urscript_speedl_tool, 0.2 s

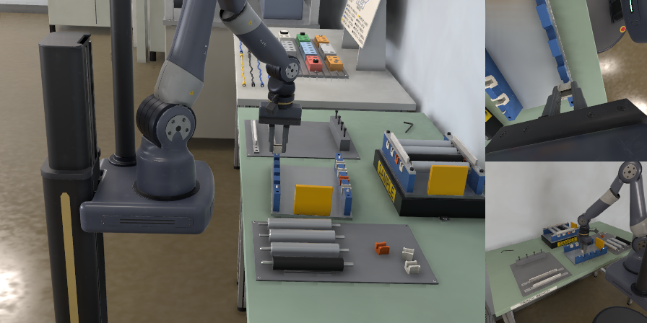R 121 667 1637, 0 100 0, -100 0 4, 22. Base. Camera 756, 2 40 92, 100 -4 0

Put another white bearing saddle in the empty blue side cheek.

speedl(in_tool([-0.003, 0.001, 0.047, 0.00, 0.00, 0.00]), a=5)
rq_move(254)
set_base([0.000, 0.000, 0.00])
